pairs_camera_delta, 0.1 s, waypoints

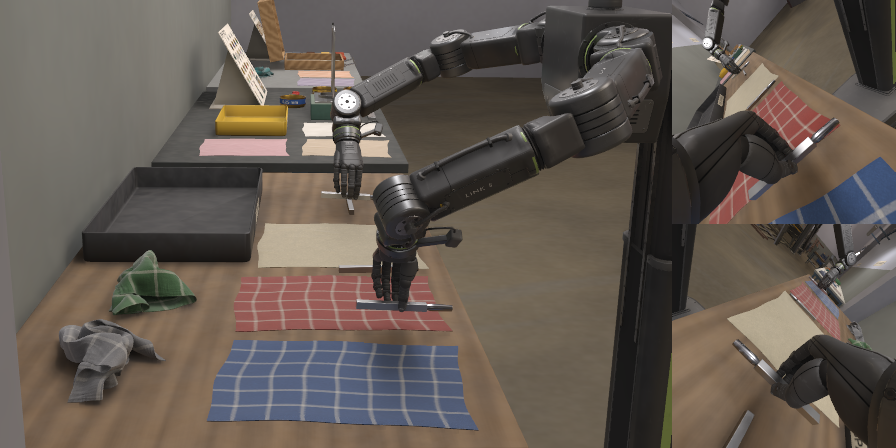R 40 -68 2119, -2 96 27, 9 27 -96, 6, tips 13 30 104, 16 49 105, 3 48 105, -10 48 101, -23 44 92. L 103 119 1463, -2 96 27, -2 27 -96, 6, tips 12 -27 105, 16 -46 106, 3 -47 104, -11 -46 101, -23 -43 92. Base. Camera 570, 1 -96 -27

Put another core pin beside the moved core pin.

R: position x=+4 y=+5 z=-15 rotation rx=+0.0 ry=+7.0 rz=+1.9 grip=-6 thumb thumb_x=+1 thumb_y=+23 thumb_z=-10 index index_x=+0 index_y=-16 index_z=-6 middle middle_x=+1 middle_y=-8 middle_z=-4 ring ring_x=+0 ring_y=-1 ring_z=+0 little little_x=+0 little_y=+0 little_z=+0 | L: position x=-3 y=-6 z=+13 rotation rx=+0.1 ry=-4.5 rz=-0.9 grip=-6 thumb thumb_x=+4 thumb_y=-28 thumb_z=-13 index index_x=+1 index_y=+15 index_z=-7 middle middle_x=+0 middle_y=+6 middle_z=-3 ring ring_x=+0 ring_y=+2 ring_z=+0 little little_x=+0 little_y=-1 little_z=+0 | base forward=+0 left=+0 turn_left=+0.0
